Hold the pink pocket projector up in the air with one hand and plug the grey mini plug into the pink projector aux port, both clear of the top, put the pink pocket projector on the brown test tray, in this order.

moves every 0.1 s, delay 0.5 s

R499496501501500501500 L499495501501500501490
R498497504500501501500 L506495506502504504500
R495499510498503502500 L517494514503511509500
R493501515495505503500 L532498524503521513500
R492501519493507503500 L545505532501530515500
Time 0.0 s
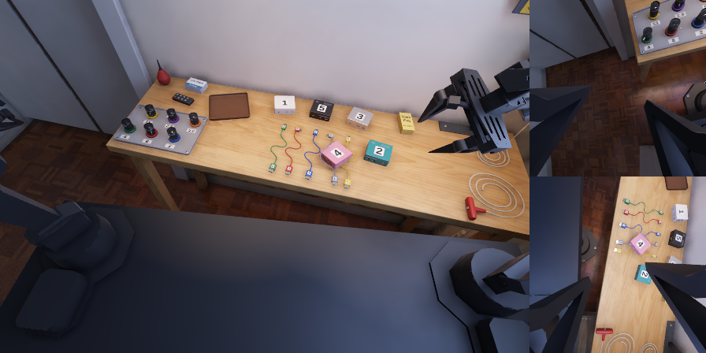C556 R582597340457586527488465593066 L349613371499587549574534442066

R492503521491508503500 L556510537500536515500
R491505522489508503500 L564512539500539516500
R490508524487508503500 L570511540501540517500
R490510525486509503500 L574508540503539517500
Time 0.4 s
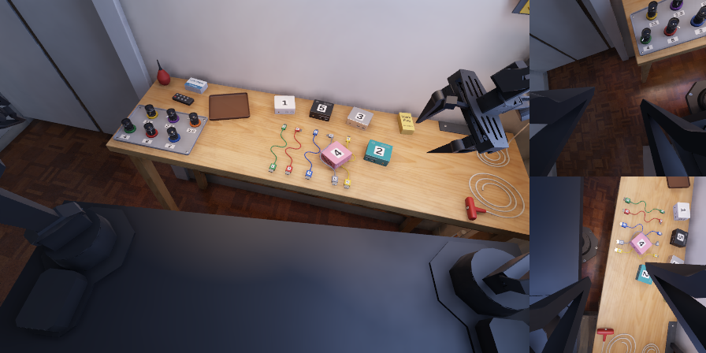C556 R581599342457587525490468594066 L353613374499587550566538436056

R490512527485510502500 L576507538504538516500
R489514528484511502500 L577506537505537516500
R489515529484511502500 L577505535506536515500
R489516529484510502500 L579505532507534514500
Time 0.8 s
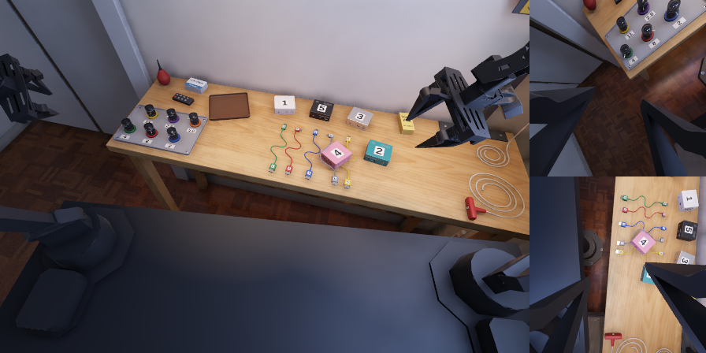C556 R579602348457589517499480598066 L372617386504587549527546416056

R489517529484510502500 L580506529508533513500
R490517529484510502500 L580506526509533512500
R490518529484511502500 L581506524509533511500
R491518528484510502500 L583506522509532511500
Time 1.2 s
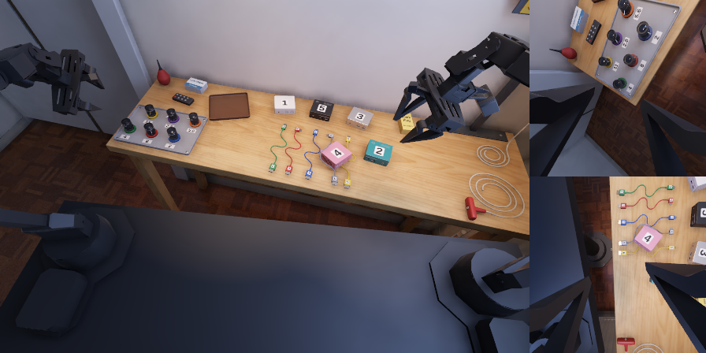C556 R575609356458590505511499599066 L397621397510587548483549414056

R492518528484510501500 L584506518509531510500
R493518527485510501500 L586507513510531509500
R493519527485510501500 L586507509510531509500
R494519527485510501500 L586506507511530508500
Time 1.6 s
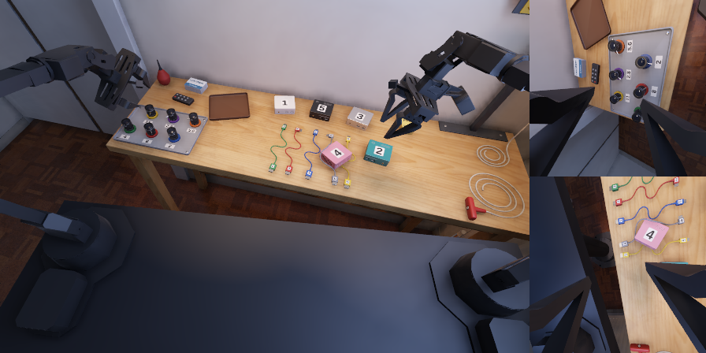C556 R572617365457590492522519596066 L422626404516586548447548431056

R494519526486509501500 L586506504511529508500
R494518524486508501500 L586507502511529507500
R494518522487508501500 L586508498511529507500
R495517521488508500500 L585508494511529506500
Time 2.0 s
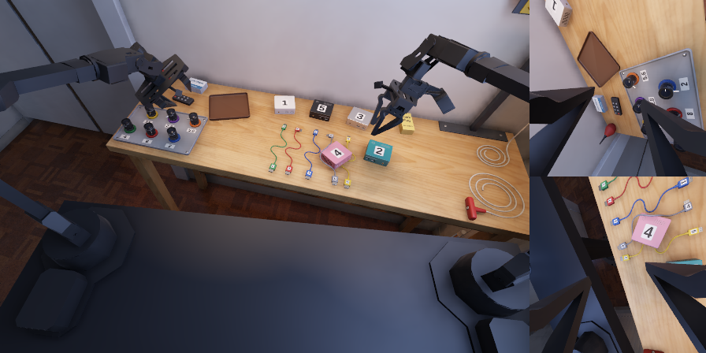C556 R570625373456587480532536587066 L449631408523585548421545457056

R496516520489507500500 L585508490512529505500
R497515519489507500500 L585507487512528505500
R497515518490506501500 L585507485512528504500
R498514516490506501500 L584508482511528504500
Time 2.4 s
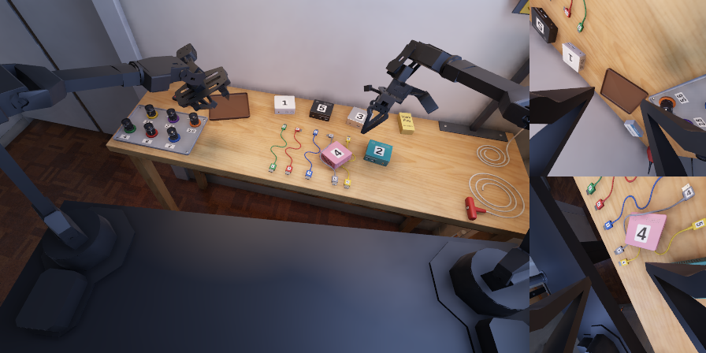C556 R569634380454583469541551576066 L475636408529583547408538490056

R498513515491505501500 L583508479511528503500
R498511514492505501500 L581507475511527502500
R498510514492505500500 L576507471511526501500
R498509513493505500500 L570506469511524501500
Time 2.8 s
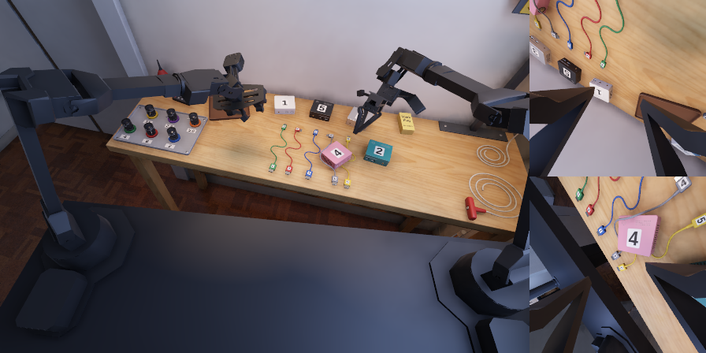C556 R568641385452579461547560565066 L501642403538581545407530523056

R498508512494504501500 L563505469510522501500
R498507511495504501500 L558503472509520500500
R498505510495503501500 L551501476508518500500
R499504510495503501500 L545500480507515500500
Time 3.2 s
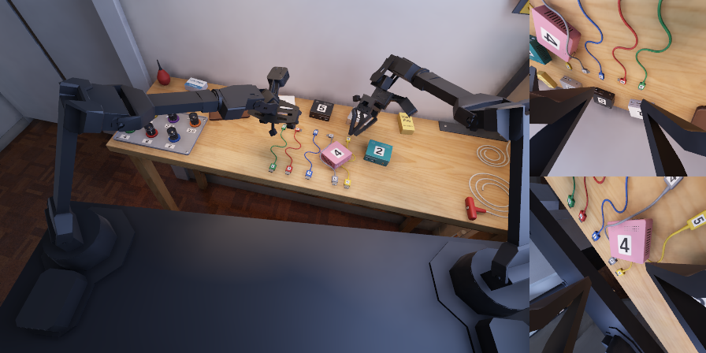C556 R567648388450574455550567555066 L526647396546579540418520554056

R499503509496503501500 L538498484506513499500
R499502509497503501500 L532496486505511499500
R500499508 L524493490504508498500
R500496507500502501500 L516490495
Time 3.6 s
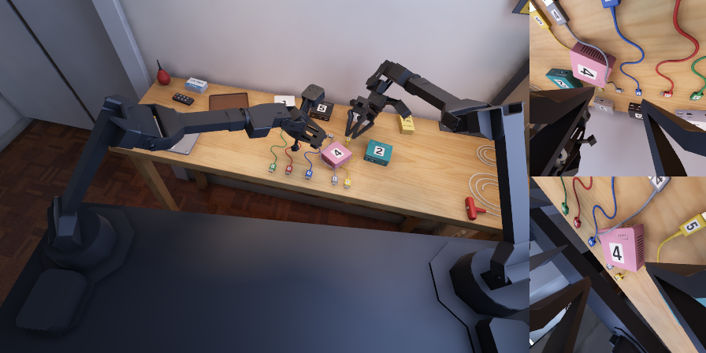C556 R567653391449571451553571547066 L544653386553577536434512574056

hold
R500492504501501501500
hold
L504488501
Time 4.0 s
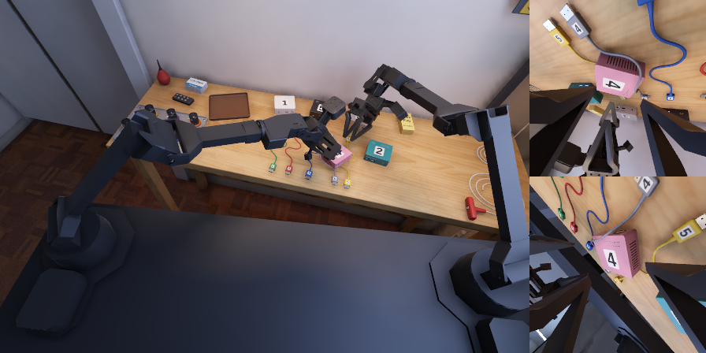C556 R567656392448568449554573541066 L554656380556576532444506583056

R499492504
hold
L504488501501500498460
R496494503501503503500 L503493503500500497460
R491497501500506506500 L502500507498499495465
R489501498499507507500 L502506508498499494500
R490503497 L500511509
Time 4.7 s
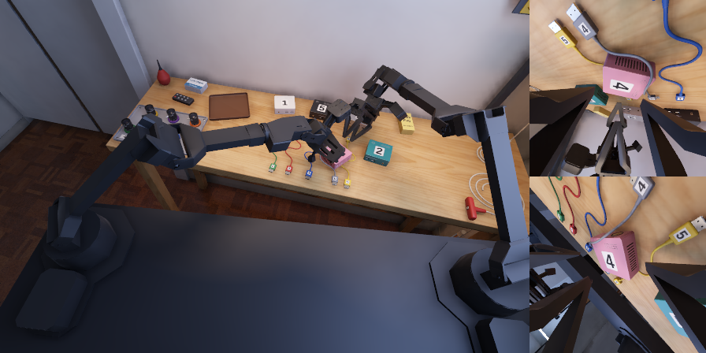C556 R567656392447568449555573541066 L555656380557576532445506583056

R492501499 L499511507
R494500500 L499510504500499499500
R494498500503500502500 L497513501500500501500
R495497500 L494520499499500503500
